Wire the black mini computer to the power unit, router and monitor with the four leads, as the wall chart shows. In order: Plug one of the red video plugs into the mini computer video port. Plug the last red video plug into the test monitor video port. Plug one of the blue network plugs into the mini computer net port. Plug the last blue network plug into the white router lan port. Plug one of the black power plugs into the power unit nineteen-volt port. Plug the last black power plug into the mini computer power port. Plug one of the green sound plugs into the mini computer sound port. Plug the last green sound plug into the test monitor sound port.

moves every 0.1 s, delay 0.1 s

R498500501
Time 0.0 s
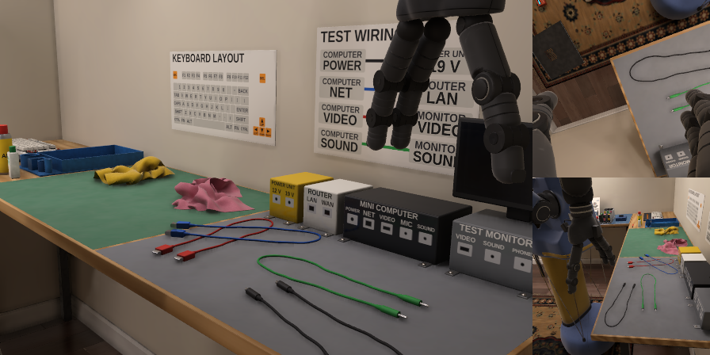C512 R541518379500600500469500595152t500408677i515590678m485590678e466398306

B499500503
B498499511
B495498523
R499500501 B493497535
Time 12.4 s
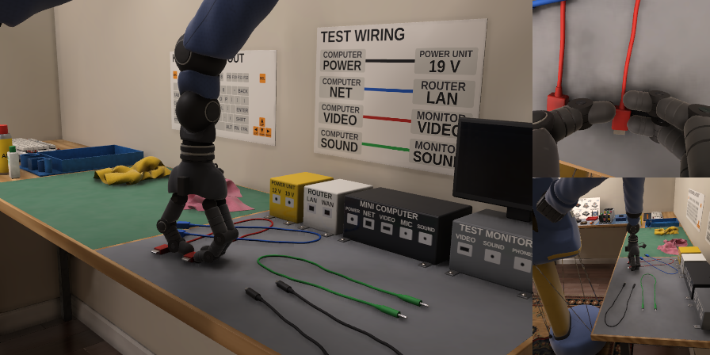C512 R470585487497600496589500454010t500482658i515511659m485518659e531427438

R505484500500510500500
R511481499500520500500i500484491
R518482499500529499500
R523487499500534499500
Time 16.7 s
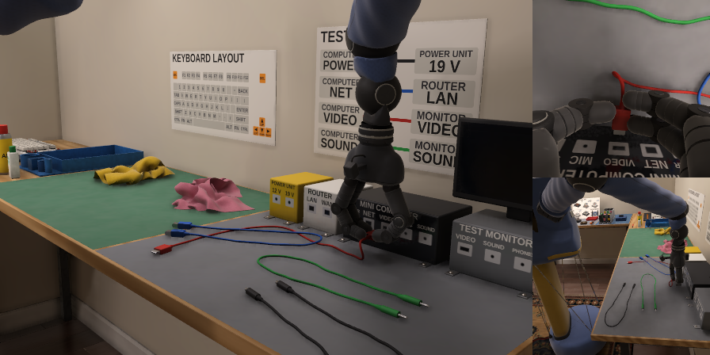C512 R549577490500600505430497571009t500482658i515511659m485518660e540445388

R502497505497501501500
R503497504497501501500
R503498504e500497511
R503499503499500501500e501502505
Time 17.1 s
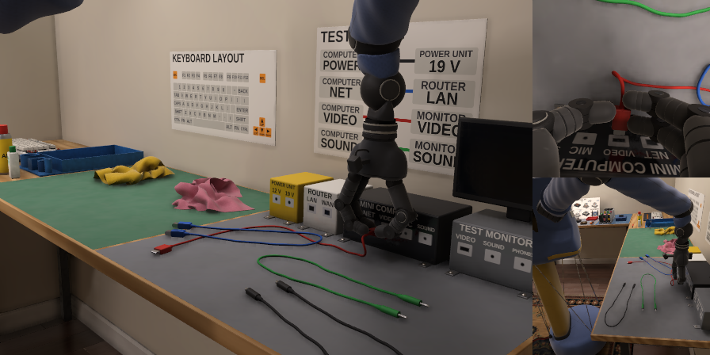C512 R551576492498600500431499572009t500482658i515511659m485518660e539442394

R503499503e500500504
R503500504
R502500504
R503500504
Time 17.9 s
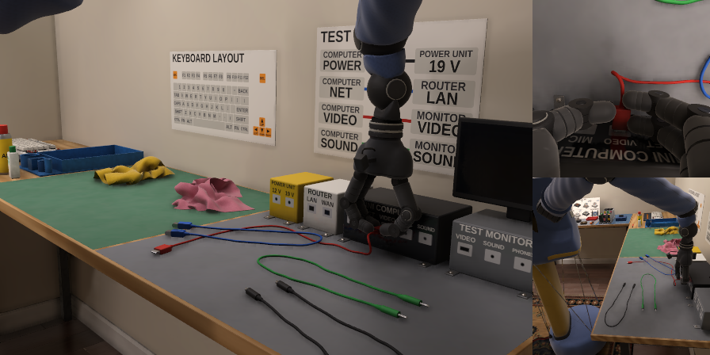C512 R553576494497600500431498572009t500482658i515510659m485518660e540441398

R506500506
R507499507
R508499508
R509500509
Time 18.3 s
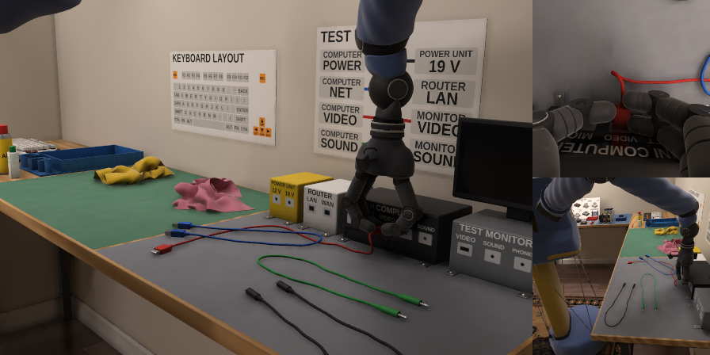C512 R554576495497600500430498572009t500483658i515511659m485518660e540441400

R500501500500500500500
R500500500
hold
hold
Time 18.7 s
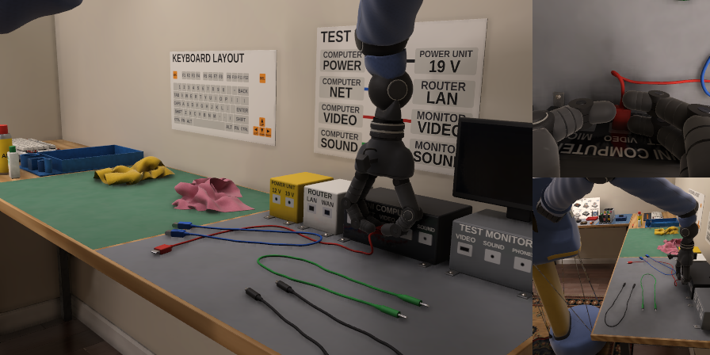C512 R554576495497600500430498571009t500482658i515511659m485518660e540441399

hold
hold
R500499501500501500500t500520487i500484491m500481491
Rt500516490i500488494m500485493
R499499500t500505496i500500498m500495497
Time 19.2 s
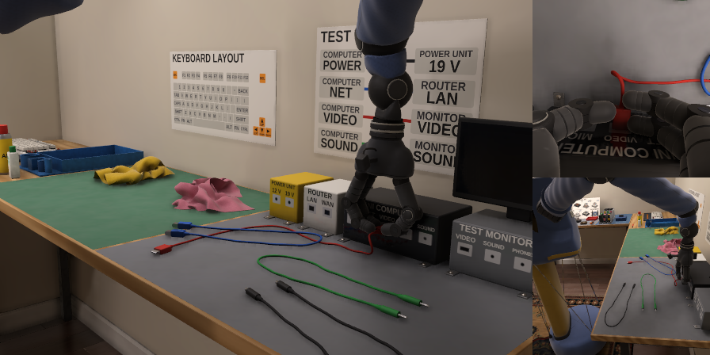C512 R554576495497600500431498572009t500482658i515510659m485518660e540441399

Rt500495501i500511501m500503500
Rt500493501i500513501m500505500
R498499499t500493501i500512502m500505500
R498498499i500505501
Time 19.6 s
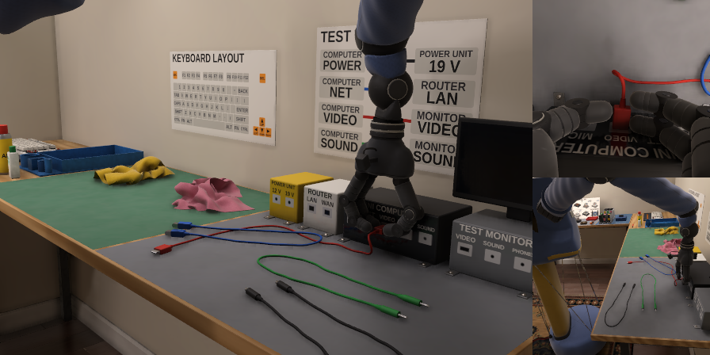C512 R554576495497600500431498572021t500477659i515520660m485521660e540441399

R497496499t500499500m500503500
R497492499m500501500
R495488498500498500500m500499500
R488484497500489500500
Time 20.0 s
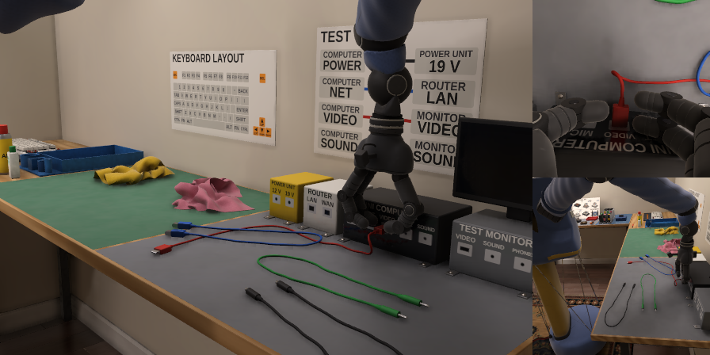C512 R553573494497600500431498572026t500475659i515523660m485524660e539440398

R479482497500479499500t500499500i500501500m500501500
R471486499500471499500m500501500
R467492500500467500500
R466498500499466500500e497491506
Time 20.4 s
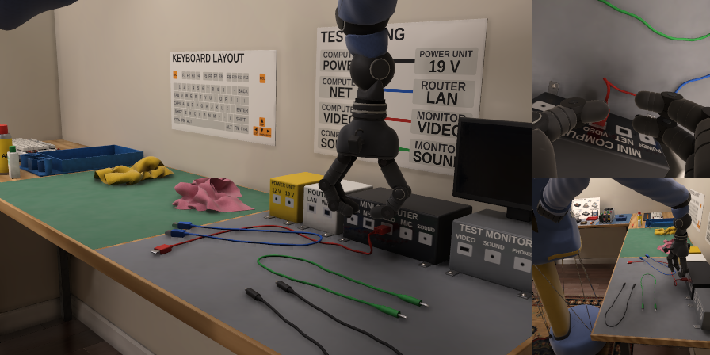C512 R544567494498600500411499546027t500474659i515524660m485524660e538436396

R465499501500466500500e496489506
R466500500500466500500e496489507
R466499500500466500500e496489507
R465499500500466500500
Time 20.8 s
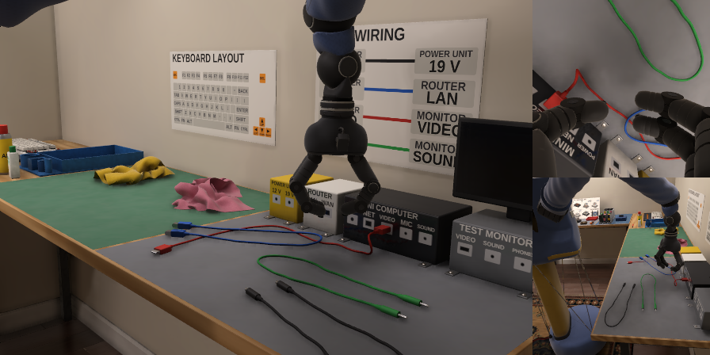C512 R530567494499600499400499497028t500474659i515524660m485524660e536431399

R465499501500466500500
R465500501500465500500
R465500500500466500500
R465500500500466501500
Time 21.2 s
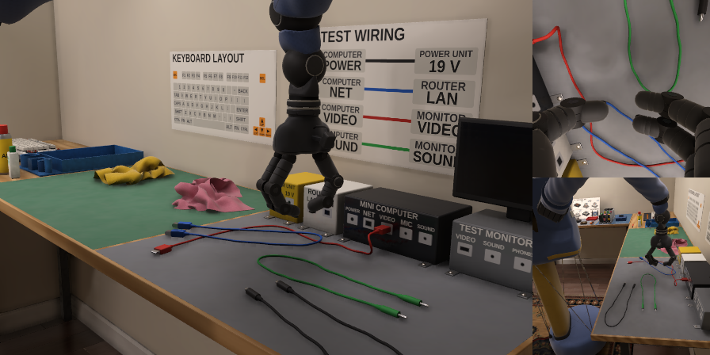C512 R516567495500600498414500449028t500474659i515524660m485524660e534425405

R465500500500466501500e497494508
R465500500501465501500e496494508
R465500500501465500500e495491510
R465500501501466500500
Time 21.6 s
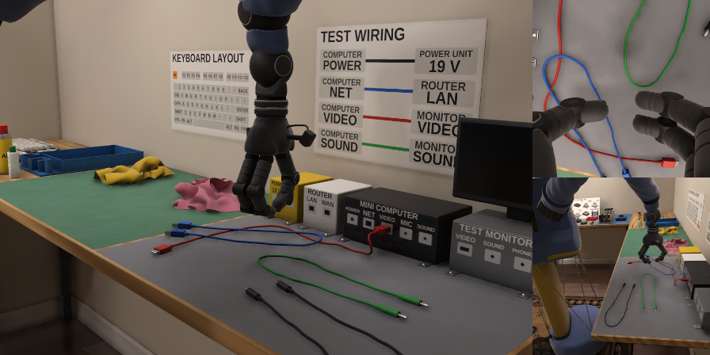C512 R502567496501600499449499414028t500474659i515524660m485524660e532422411

R465500501500466501500
R465501500500466501500
R466501500500466501500
R466502500500466501500
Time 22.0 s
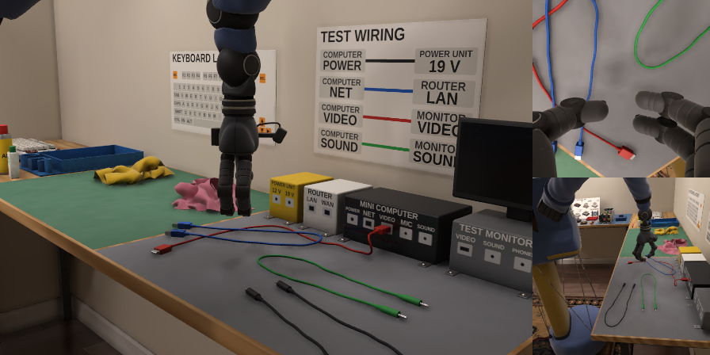C512 R488567496501600499497499400028t500474659i515524660m485524660e529417420

R466502500500466500500
R465503500501466500500e493495518
R465505501501466501500e496500517
R466506500500466501500e504513514
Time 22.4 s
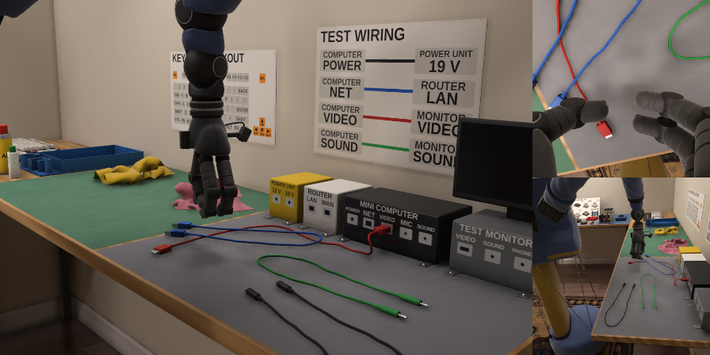C512 R474568497501600500545500411028t500474659i515524660m485524660e525413431

R467506500500466501500e503513516
R470505500500469501500e498505517
R473504501500474500500e493498519
R479504500500481500500e494498512
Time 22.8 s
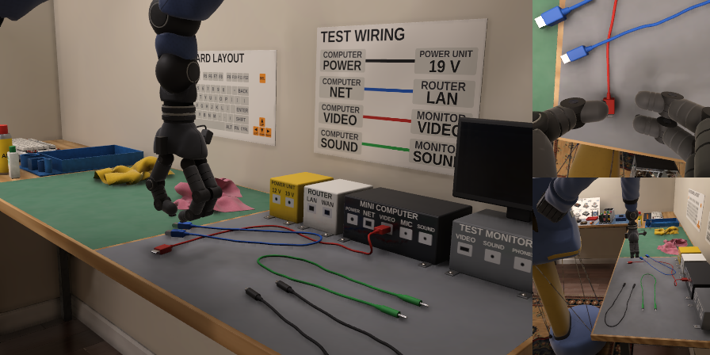C512 R461570498500600500581500441028t500474659i515524660m485524660e524416442

R486503500500487501500
R493501499500494501500
hold
R499501499500500500500
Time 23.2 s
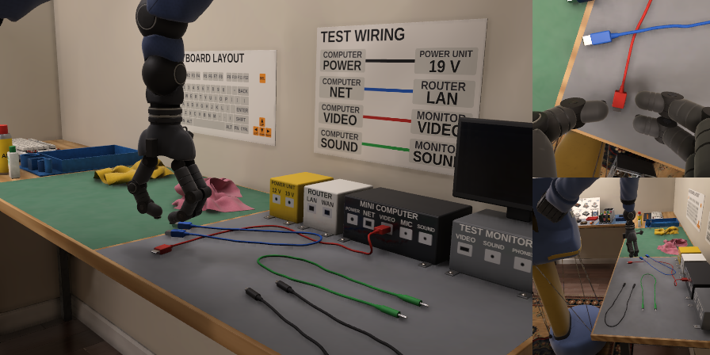C512 R456571498500600500589500455028t500474659i515524660m485524660e522416448

hold
R499502500
R498511499
R497521499500499499500
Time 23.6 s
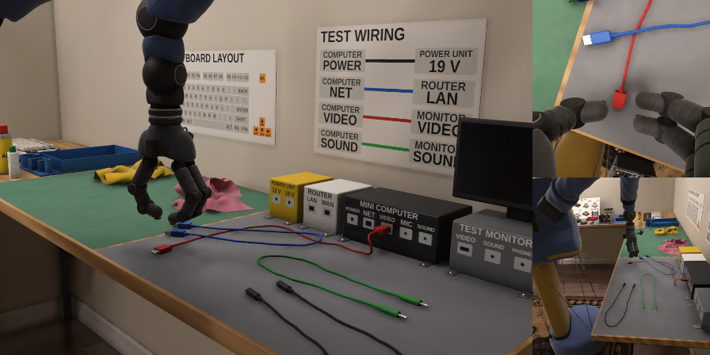C512 R457571498500600500589500455028t500474659i515524660m485524660e522416448

R497529499
R497531500501499500500t500501500i500499500m500499500
R498525499t500504499i500497499m500497499
R499516498t500501500i500499500m500499500
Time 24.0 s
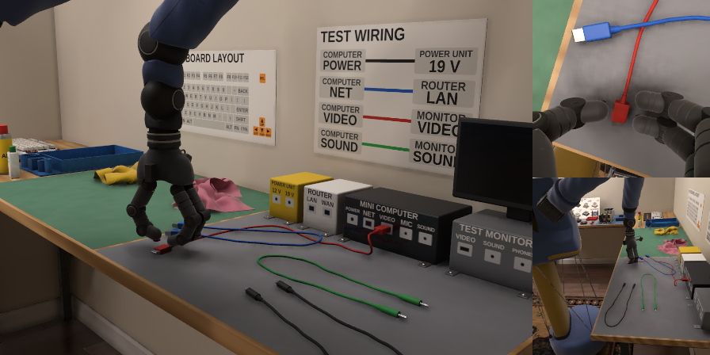C512 R456583498500600500590500456027t500475659i515524660m485524660e523424456

R499508498t500504498i500497499m500497499
Rt500499500i500500501m500499500
R498501500t500499500i500500501
Rt500502501i500496501m500497501
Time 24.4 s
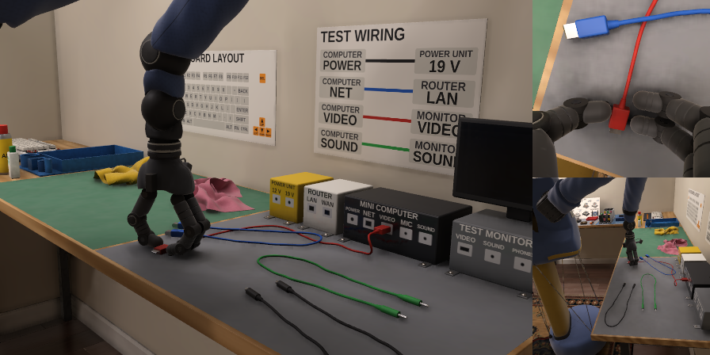C512 R456586497500600500590500456022t500477658i515522660m485522660e524427458

Rt500504500i500495500m500496500
Rt500505500i500495500m500495500
Rt500504500i500495500m500495500
Rt500498500i500495500m500500501
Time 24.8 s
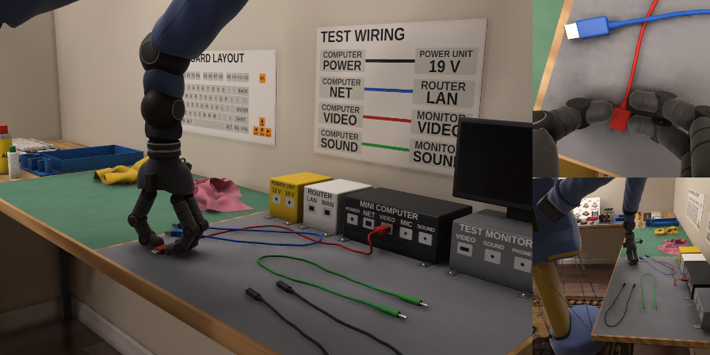C512 R456586497500600500590500456015t500480658i515517660m485518660e524427458

Ri500495500m500501500
Ri500495500
Ri500495500
Ri500495500
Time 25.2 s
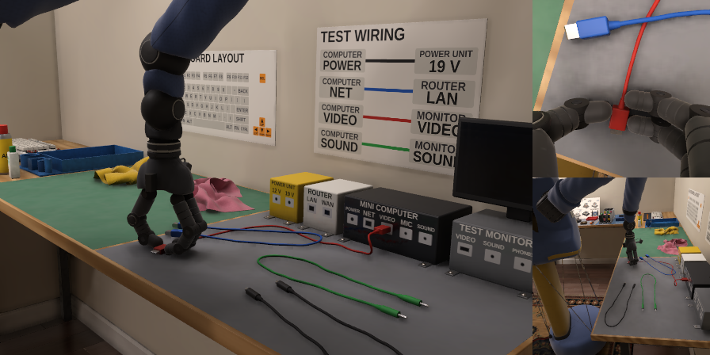C512 R456586498500600500590500456015t500478658i515512660m485518660e524427458

Ri500495500
Rt500504499i500499499m500499500
Rt500509497i500496497m500494498
Rt500514494i500492495m500490496
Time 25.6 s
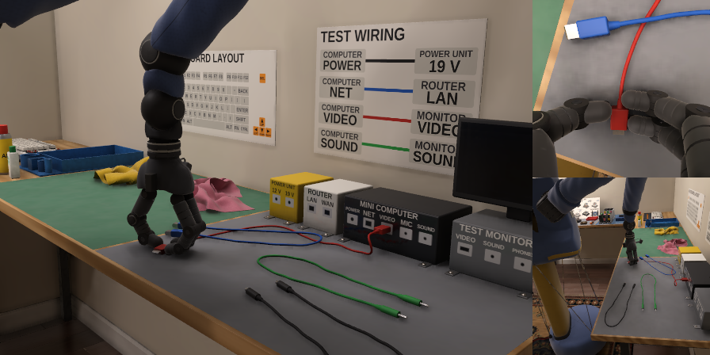C512 R456586498500600500590500456013t500479658i515510660m485518660e524427458

Rt500514493i500490494m500489495
hold
hold
R499498500t500514492i500488493m500487494
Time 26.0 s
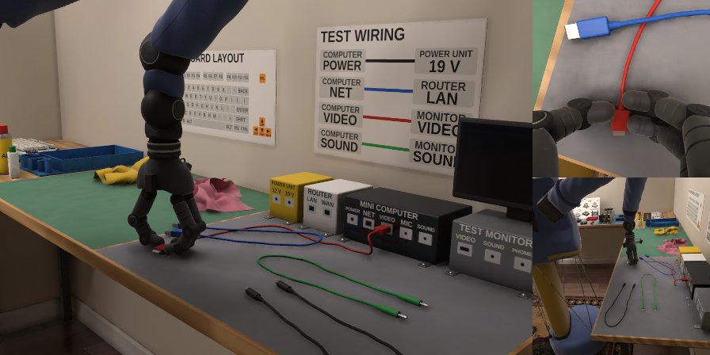C512 R456586498500600500590500456010t500482657i515510659m485518659e524427458

R499494500t500519489i500484491m500483492
R499489499t500519489i500483490m500483491
R501484498500502500500t500519489m500482491e501487481
R512479495500514499500i500483490e507485466
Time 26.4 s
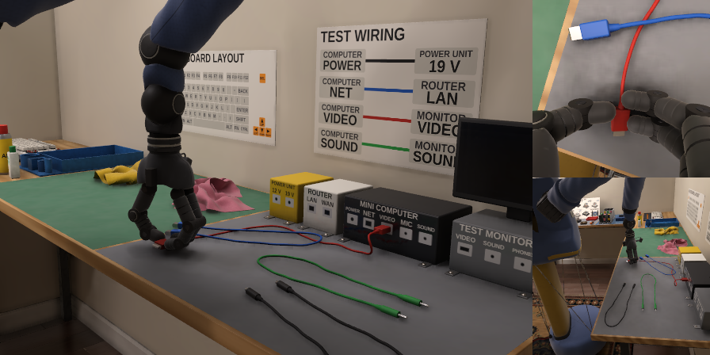C512 R456582497500600500590500456009t500482657i515509659m485518660e523425456

R524476491499526499500e512486450
R533480487499533499500t500520488e515491442
R538485486499536499500e515495441
R539489487499536499500
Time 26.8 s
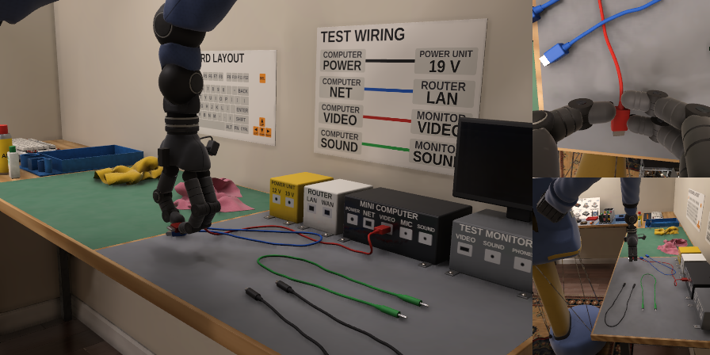C512 R467573493501600500567499426008t500483657i515509660m485518660e527421439

R539490487499535499500
R539491486499535499500
R541493485499536499500
R540496485499536499500
